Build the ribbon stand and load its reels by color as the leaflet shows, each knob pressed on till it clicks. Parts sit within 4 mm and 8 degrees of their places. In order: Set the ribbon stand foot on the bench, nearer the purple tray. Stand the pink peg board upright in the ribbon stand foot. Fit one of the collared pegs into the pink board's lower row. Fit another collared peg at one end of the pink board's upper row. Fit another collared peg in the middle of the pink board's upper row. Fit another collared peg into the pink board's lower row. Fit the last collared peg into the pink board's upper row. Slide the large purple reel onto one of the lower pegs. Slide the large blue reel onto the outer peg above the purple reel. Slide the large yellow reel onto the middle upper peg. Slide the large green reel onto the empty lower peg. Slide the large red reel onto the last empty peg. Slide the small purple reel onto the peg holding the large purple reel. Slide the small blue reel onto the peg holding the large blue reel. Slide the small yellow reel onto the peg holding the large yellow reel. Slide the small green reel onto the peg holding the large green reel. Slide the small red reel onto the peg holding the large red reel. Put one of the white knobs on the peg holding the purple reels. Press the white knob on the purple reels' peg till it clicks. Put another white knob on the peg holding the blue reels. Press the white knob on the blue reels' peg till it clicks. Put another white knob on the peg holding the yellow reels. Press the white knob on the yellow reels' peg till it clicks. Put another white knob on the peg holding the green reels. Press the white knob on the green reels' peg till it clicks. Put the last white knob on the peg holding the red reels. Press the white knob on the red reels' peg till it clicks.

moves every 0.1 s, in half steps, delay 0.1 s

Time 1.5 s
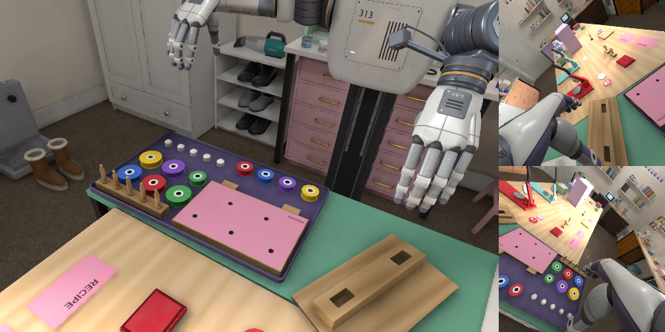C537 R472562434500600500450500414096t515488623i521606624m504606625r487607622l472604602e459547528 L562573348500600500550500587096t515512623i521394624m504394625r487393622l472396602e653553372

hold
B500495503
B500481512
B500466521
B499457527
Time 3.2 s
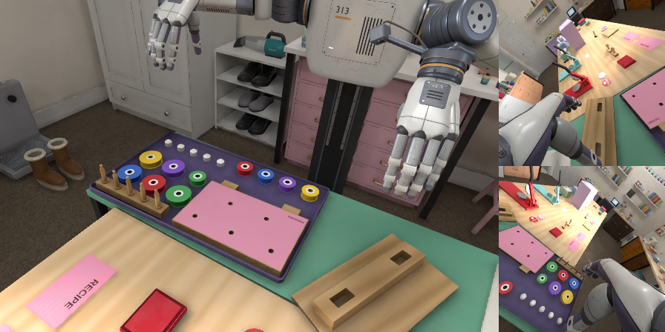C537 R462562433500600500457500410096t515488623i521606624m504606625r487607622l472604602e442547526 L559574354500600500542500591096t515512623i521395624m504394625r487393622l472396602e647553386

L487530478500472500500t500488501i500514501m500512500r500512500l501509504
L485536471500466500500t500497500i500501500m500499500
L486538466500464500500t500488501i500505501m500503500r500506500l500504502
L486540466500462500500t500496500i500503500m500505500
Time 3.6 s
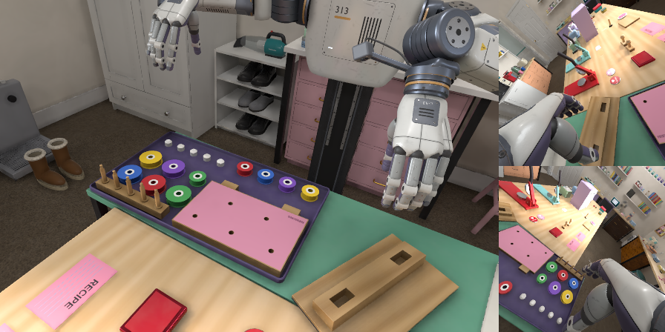C537 R462562433500600500457500410096t515488623i521606624m504606625r487607622l472604602e442547526 L556580349500600500523500597080t515500624i521407626m504404625r488407622l473406607e642555385

L484540467498462500500i500503500m500505500
L482540467498462500500i500501499m500504500
L485540469500462498500t500490500i500503500m500503500
L484538467500462500500t501475498i500511500m500506499
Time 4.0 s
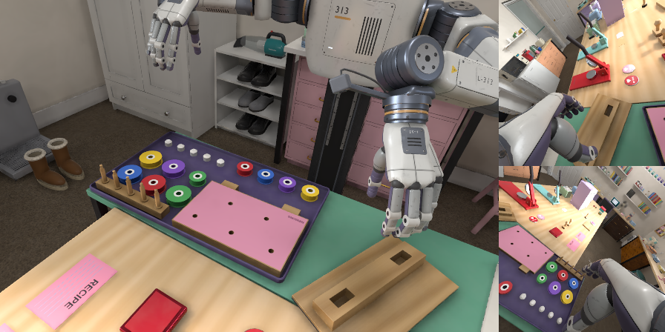C537 R462562433500600500457500410096t515488623i521606624m504606625r487607622l472604602e442547526 L553588342499600500496500600071t515496625i521410626m504409625r488410622l472408608e633558384

L484538467500462500500t500501500i500500499m500501500e449506502
L484540467500462500500i500497500
L484544467498462499500
L485552469498462500500
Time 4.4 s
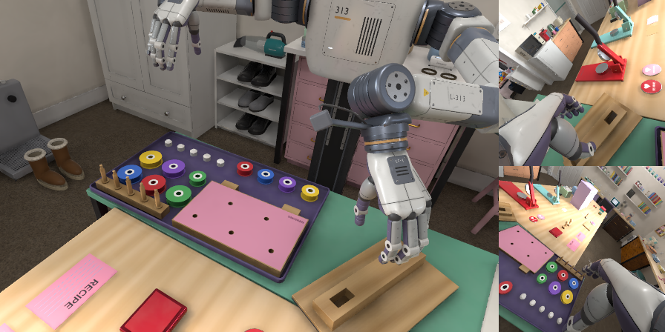C537 R462562433500600500457500410096t515488623i521606624m504606625r487607622l472604602e442547525 L549596335500600501468499595065t515492625i521412625m504412625r488410622l472408608e622560385

L487564470500466500500
L488570474500470500500
L492562483500480500500
L496544493
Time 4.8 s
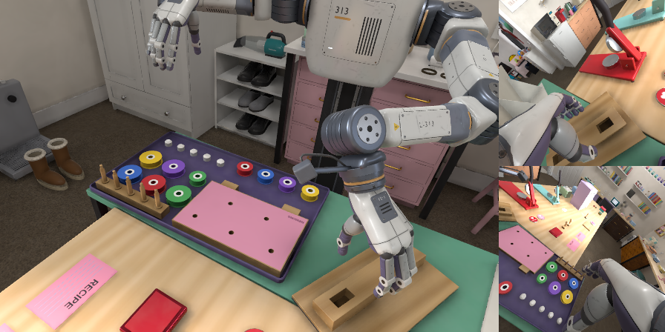C537 R462562433500600500457500410096t515488623i521606624m504606625r487607622l472604602e442547525 L547609329500600501447499585069t515495625i521411626m504411625r488410622l472408608e610564387

L500522498498498500500
hold
L500500502
hold
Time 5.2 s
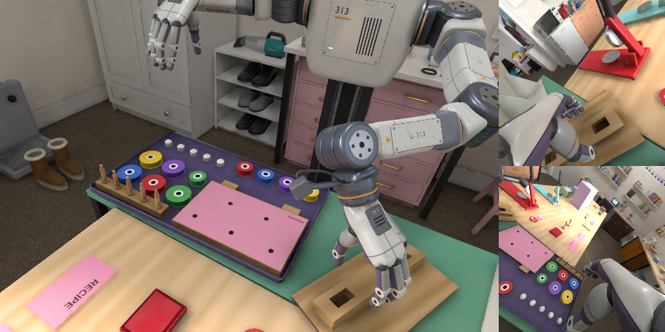C537 R462562433500600500457500410096t515488623i521606624m504606625r487607622l472604602e442547525 L547614329499600500446500584069t515495625i521411626m504411625r488410622l472408608e607567388

hold
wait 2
L501518498
L501534498
L500548500e497514505
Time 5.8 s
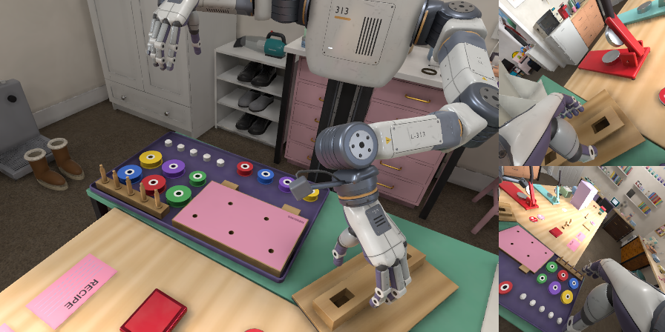C537 R462562433500600500457500410096t515488623i521606624m504606625r487607622l472604602e442547525 L547615329499600500446500584069t515495625i521411626m504411625r488410622l472408608e608568388

L500548500
L502544500500500498500
L500530500
L500514500
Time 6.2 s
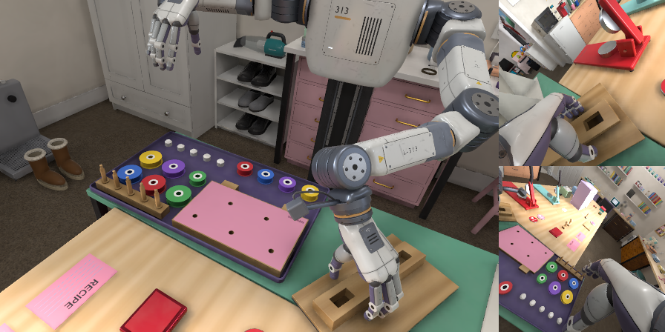C537 R462562433500600500457500410096t515488623i521606624m504606625r487607622l472604602e442547526 L547624329500600500446500584069t515495625i521411626m504411625r488410622l472408608e607571390

hold
L500506500m500499500
Lt500501500
Lt500496500i500503500m500505501r500505500l501506501
hold
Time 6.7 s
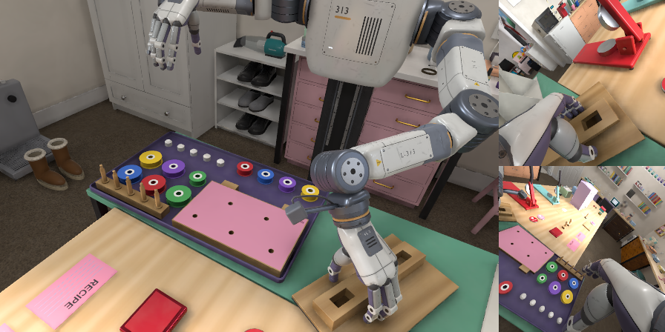C537 R462562433500600500457500410096t515488623i521606624m504606625r487607622l472604602e442547526 L547625328500600500446501584069t515495625i521411626m504411625r488410622l472408608e606571390

Lm500505500r500505500l500506500
Lt500496500i500503500m500505500r500505500l500504500
Lt500496500i500504500m500505500r500505500l500504500
Lt500496500m500505500r500505500l500505500
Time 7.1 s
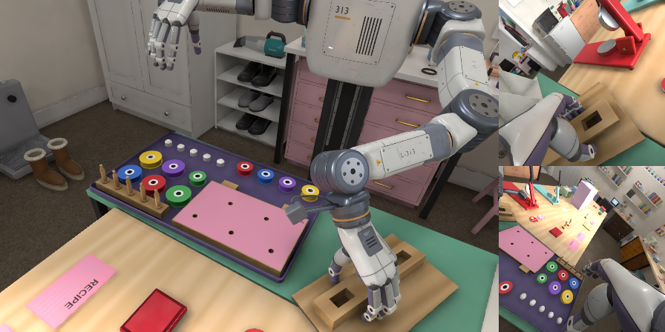C537 R462562433500600500457500410096t515488623i521606624m504606625r487607622l472604602e442547526 L547625328500600499446501584062t515492624i521415626m504416625r488417622l473416609e606571390

Lt500495500i500504500m500505500r500505500l500505500
Li500504500m500505500r500505500l500505500
Lt500495500m500505500r500505500l500505500
Lt500495500i500504500m500505500r500505500l500505500
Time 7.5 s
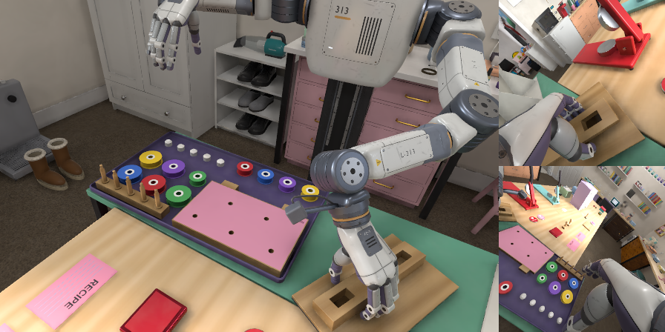C537 R462562433500600500457500410096t515488623i521606624m504606625r487607622l472604602e442547526 L547625328500600499446501584056t515490624i521418626m504420625r488423622l473423609e606571390

Lt500495500i500504500m500505500r499500500l500505500
Lt500495500i500505500m500505500r500499500l500505500
Lt500495500i500505500m500500499l500505500
Lt500495500i500505500m500499500l500499500
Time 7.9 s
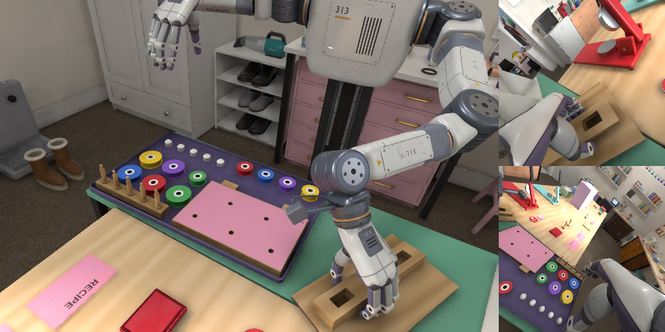C537 R462562433500600500457500410096t515488623i521606624m504606625r487607622l472604602e442547526 L547625328500600499446501584050t515487624i521420626m504424626r487424622l472428609e606571390

Lt500494500i500506500
Ll500499500
L499508502t500499500i500507500
Lt501493499i500505499m500502499r500501500
Lt502480497i500511498m500505499r500503499
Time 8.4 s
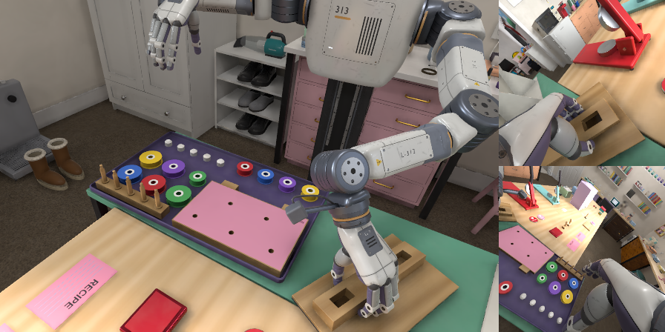C537 R462562433500600500457500410096t515488623i521606624m504606625r487607622l472604602e442547526 L547625328500600499446501584047t515485625i521424626m504423625r488423622l472426609e606571390

Lt503467492i500517496m500509498r500504499l500502500
Lt503464490i499519496m500509498r500505499
Lt503465489i499520495m500511497
Lt503465489i499521495l500503500
hold
L500506502
L502500501499500504500
L505490503496500509500
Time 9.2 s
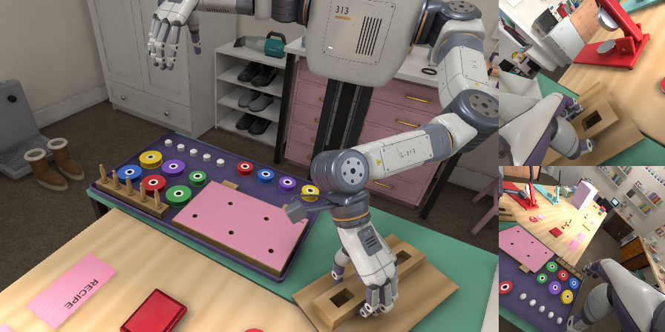C537 R462562433500600500457500410096t515488623i521606624m504606625r487607622l472604602e442547526 L547625328500600499446501584042t515482624i521425626m504424625r487424621l472426609e607572390

L507482504494500512500
L508472506494498512500
L510464506493498512500
L510460506493498512500
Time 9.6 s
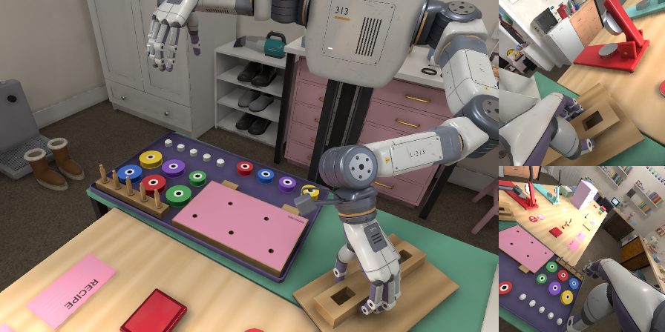C537 R462562433500600500457500410096t515488623i521606624m504606625r487607622l472604602e442547526 L548624329493600496446500584043t515483625i521425626m504425625r487425621l472427609e613573389

L510458506493498512500
L510458506493498512500
L507460504493500512500
L506466507493500512500
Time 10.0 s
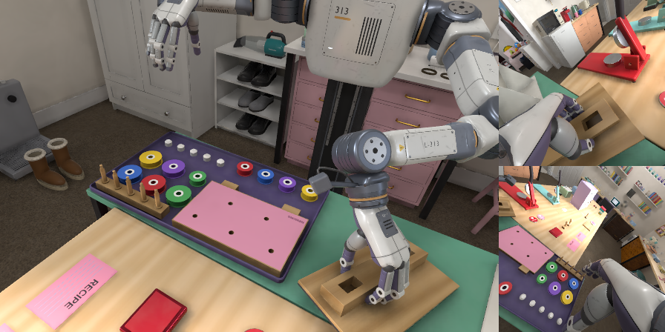C537 R462562433500600500457500410096t515488623i521606624m504606625r487607622l472604602e442547526 L549617330485598490446501584042t515483625i520425626m504425625r487425621l472427609e619573388

L504470516494508512500
L500474525498518509500e538496497
L497480530499526506500e540494497
L494486528500532502500t501465489m501510498l501503500e537496500
